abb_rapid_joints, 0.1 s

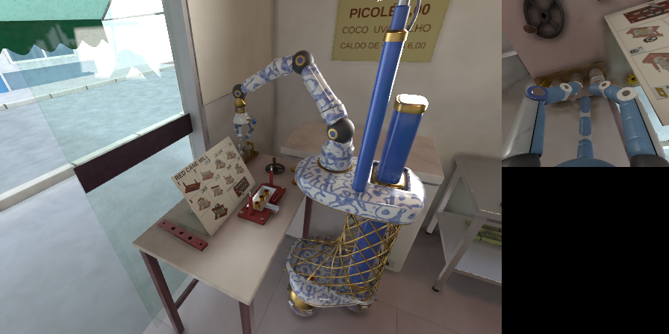R joints 26 36 34 91 -22 61 -31, 558 -20 223, -1 0 -100, 70 71 -1, 16, tips 0 -20 144, 12 7 143, -12 7 143. Torso joints 592. Base. Camera -50 1011 772, 41 -74 -53, -89 -46 -4
MoveAbsJ [25.7,35.9,33.7,90.8,-22.1,60.6,-31.1], vmax, fine, tool0;
g_MoveTo 16.1;
Set_thumb [0.0,-19.6,144.1];
Set_index [12.4,7.2,143.2];
Set_middle [-12.4,7.0,143.0];
Set_torso [592.1];
Set_base [0.0,0.0,0.0];

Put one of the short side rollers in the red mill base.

MoveAbsJ [23.8,41.8,32.0,81.3,-23.7,63.7,-32.9], vmax, fine, tool0;
g_MoveTo 32.1;
Set_thumb [0.0,-23.6,146.6];
Set_index [21.1,11.7,146.1];
Set_middle [-20.9,11.7,146.4];
Set_base [0.1,0.0,0.0];
